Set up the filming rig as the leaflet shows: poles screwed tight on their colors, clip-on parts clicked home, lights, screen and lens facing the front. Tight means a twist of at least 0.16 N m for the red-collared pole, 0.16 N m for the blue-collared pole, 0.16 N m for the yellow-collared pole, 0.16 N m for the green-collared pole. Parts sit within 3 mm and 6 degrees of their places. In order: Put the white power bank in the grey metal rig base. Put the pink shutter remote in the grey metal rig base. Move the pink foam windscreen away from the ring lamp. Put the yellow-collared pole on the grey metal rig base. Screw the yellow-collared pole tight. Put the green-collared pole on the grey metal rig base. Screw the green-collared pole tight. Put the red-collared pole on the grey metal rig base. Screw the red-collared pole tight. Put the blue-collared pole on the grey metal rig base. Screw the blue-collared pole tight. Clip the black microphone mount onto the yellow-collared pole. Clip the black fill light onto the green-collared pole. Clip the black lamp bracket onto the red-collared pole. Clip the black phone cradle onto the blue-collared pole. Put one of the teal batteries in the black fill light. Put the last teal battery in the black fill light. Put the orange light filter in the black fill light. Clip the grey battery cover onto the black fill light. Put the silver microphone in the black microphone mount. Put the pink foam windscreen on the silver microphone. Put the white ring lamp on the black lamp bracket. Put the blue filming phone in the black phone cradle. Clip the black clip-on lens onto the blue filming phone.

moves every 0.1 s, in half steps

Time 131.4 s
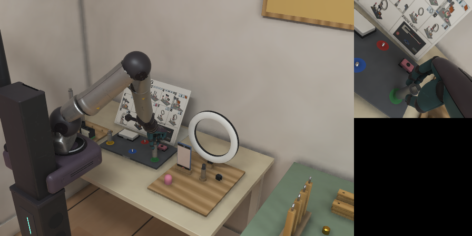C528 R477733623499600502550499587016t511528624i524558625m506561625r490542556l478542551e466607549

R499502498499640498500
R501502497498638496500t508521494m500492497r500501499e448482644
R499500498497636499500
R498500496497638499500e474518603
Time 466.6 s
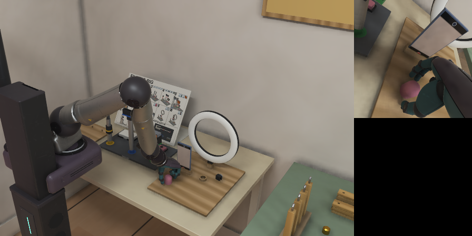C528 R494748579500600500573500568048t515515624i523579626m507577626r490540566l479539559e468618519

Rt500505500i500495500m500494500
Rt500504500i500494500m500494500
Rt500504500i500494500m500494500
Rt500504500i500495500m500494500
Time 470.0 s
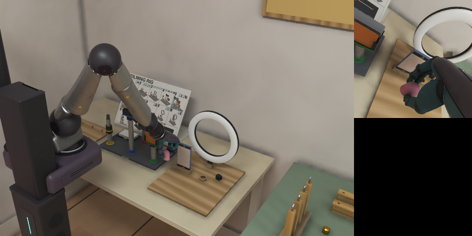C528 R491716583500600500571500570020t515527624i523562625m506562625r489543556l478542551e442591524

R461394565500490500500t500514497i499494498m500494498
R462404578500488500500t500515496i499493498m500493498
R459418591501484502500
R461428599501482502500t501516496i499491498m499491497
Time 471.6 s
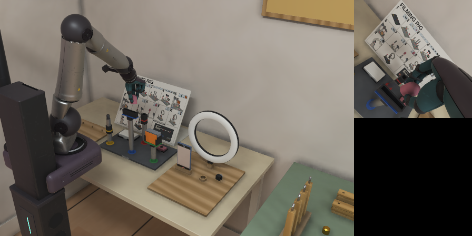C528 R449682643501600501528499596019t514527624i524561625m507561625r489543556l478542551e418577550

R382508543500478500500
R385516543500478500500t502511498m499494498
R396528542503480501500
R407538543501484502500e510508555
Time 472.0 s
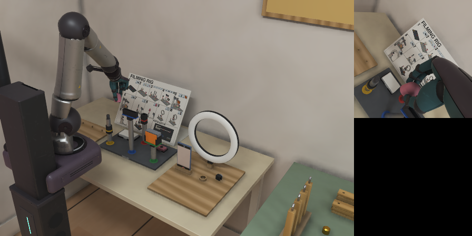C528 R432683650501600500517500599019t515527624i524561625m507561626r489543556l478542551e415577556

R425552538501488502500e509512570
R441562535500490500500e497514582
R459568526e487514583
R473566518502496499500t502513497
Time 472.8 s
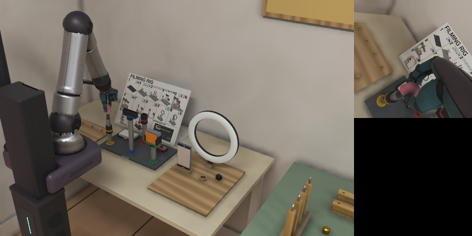C528 R417703659501600501508499600019t516527624i524561625m506561626r489543556l478542551e413581578

hold
hold
hold
hold
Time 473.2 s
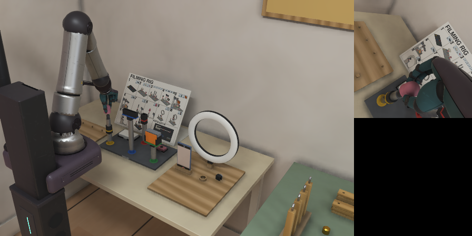C528 R417703659501600501508499600022t516525624i524562625m506562626r489543556l478542551e412581579

hold
R500498496
hold
hold
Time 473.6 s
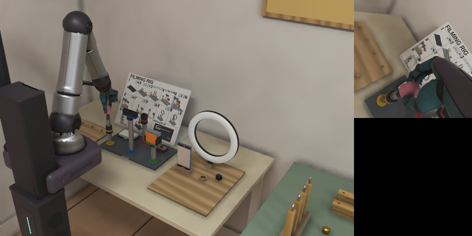C528 R417703659501600501508499600024t516524625i524563625m506563626r489543556l478542551e412581579

hold
R501506497498500501500
R501514497t500516496m500493497
R501516497
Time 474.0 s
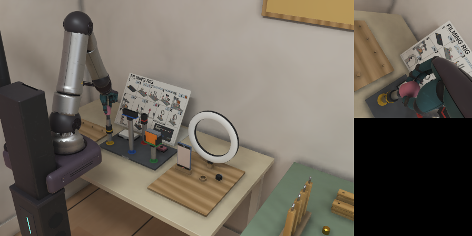C528 R417705659501600500508500600025t516523625i524563625m506564626r489543556l478542551e413581579

R501512497
R503508496
R501506497
R501508497
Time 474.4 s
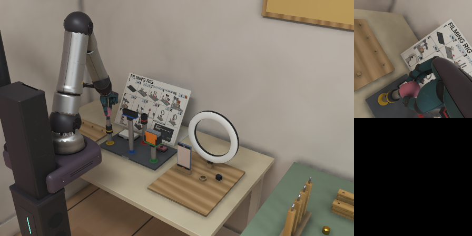C528 R417707659501600500508500600025t515523625i524563625m507564626r489543556l478542551e412582581

R501508497
R501506497
hold
hold
hold
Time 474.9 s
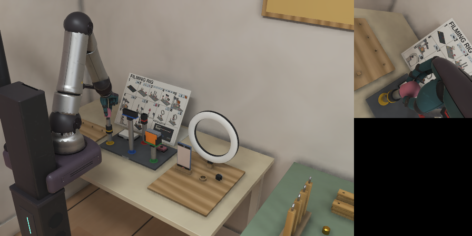C528 R417708659501600500508500600025t515523625i524563625m507564626r489543556l478542551e412583583

R500506496t502522494i498490497m499488495r500500501l500500501
R500512496t503527492i497488496m499486494
R501518497t503528491
R501518497i497487496r500500499l501500500
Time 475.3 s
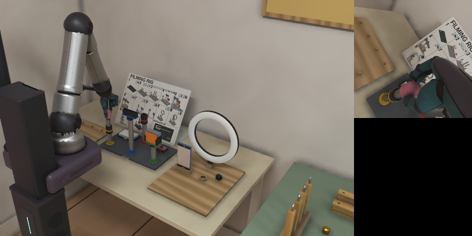C528 R417710659501600500508500600024t515524624i524563625m506564626r490543557l478542552e411583585

R501518497m500486494
R501518497
R501520497
R500520496t503528491m499485494
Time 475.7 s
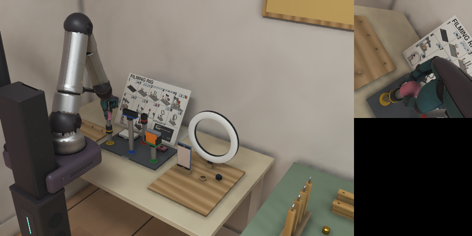C528 R417712659501600501508499600024t515524624i523563626m506564626r490543556l478542551e411585588

R500526496t503532489i498485495m499484493
R502530495t504535487i498484494m499482492
Rt504536487i498483494m500481492
R501528493m500482492
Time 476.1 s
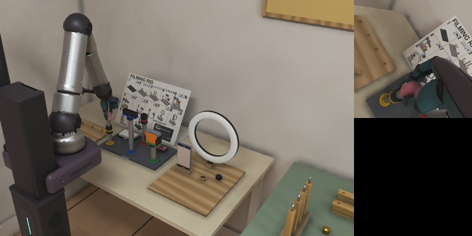C528 R417713660501600502508498600023t516524625i524561625m507563625r490543556l478542551e410585589

hold
R501526493496500502500
hold
hold
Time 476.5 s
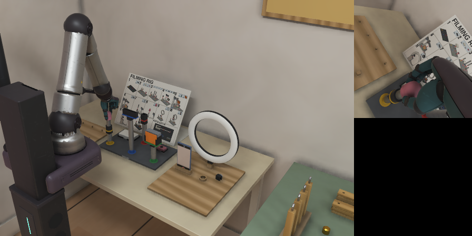C528 R417713660500600501508499600023t516523625i525560625m507562624r490543556l478542551e410585589

hold
R500518491
R500512491
R500506491
R501502493t502529491i497489496m498487495
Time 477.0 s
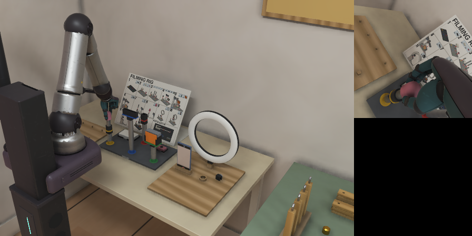C528 R417713660500600501508499600023t516523625i525560625m507562625r490543556l478542551e411585588

R501502493t500510498i499496499m499495499
Rt500499500i500501500m500501500
Rt501497500i501503500m501503500
Rt501496500i500505500m501505500
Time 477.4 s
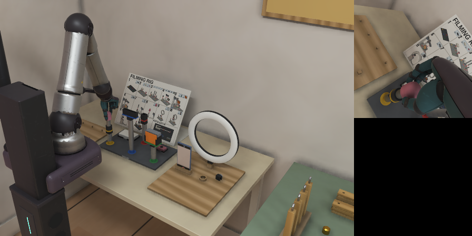C528 R417713659500600500508500600028t516521625i525562625m507564625r490543556l478542551e411585588

Rt500490499i501516500m501515500r500500503l500499501
Rt499494499i499515500m500514500r500499504l501498505
Rt499498499i499510500m499509500r500498507l500499504
Rt499502500m499502500r500499504l500499503
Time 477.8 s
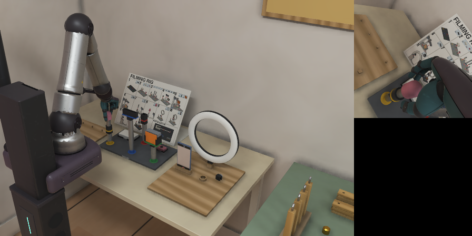C528 R417713659500600500508500600049t516513624i525577625m507578625r490542559l479540554e411585588

Rr500501503l500500502
R501496497m500499500r500500502
R501490497r500500502l501500502
R501480497
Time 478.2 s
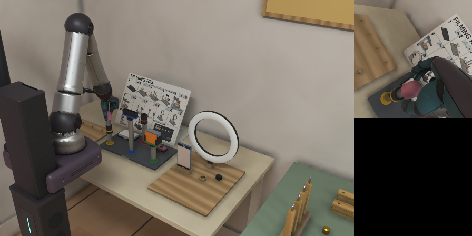C528 R417713659500600500508500600048t515515624i524578625m506578625r490541564l478540557e411585588

R501468497r500500502l500500502
R501460497r500499501
R501458497r500499501l500500501
R501458497
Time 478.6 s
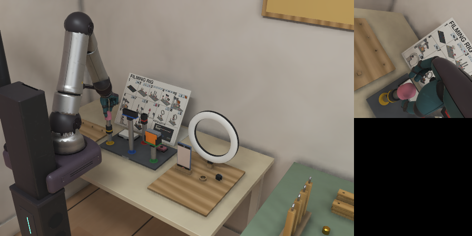C528 R417707659500600500508500600048t515515624i524578625m506578625r490540566l478540559e413582582

R501466497
R501474497
R499484498
hold
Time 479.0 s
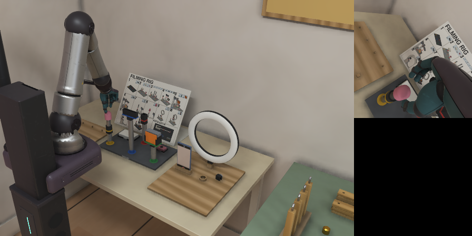C528 R417702659500600500508500600048t515515624i524578625m506578625r490540566l478540559e414581577

hold
hold
R504482495t500504500i500496500m500496500
R510464493t500508499r500500499
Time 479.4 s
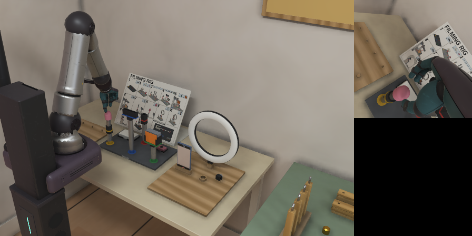C528 R417701659500600500508500600044t515517624i524576625m506576625r490540566l478540559e415581576

R525446487502502499500t500504500r500500501
R542438481500504500500t501510499i499495500m500496499r500500499
R566438471500506500500t500498500i499500500m500500501r500500501e534492422
R587442464500508500500t500497500i500501500e531494421
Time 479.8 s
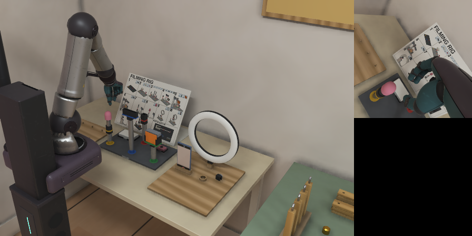C528 R425691656500600500511500599035t515523624i523573625m506573625r490540566l478540559e420579565

R602450459500510500500m500501501e530498426
R609458455501510502500e531502433
R615466452501512502500e531506439
R617474451500514500500e531508446
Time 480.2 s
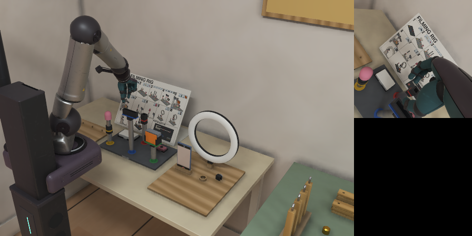C528 R444684648500600500517500599039t515520624i524574625m506574626r490540566l478540559e425579553

R618476450500516500500e529510451
R618478453500516500500
R617478451500516500500
R617480451500516500500
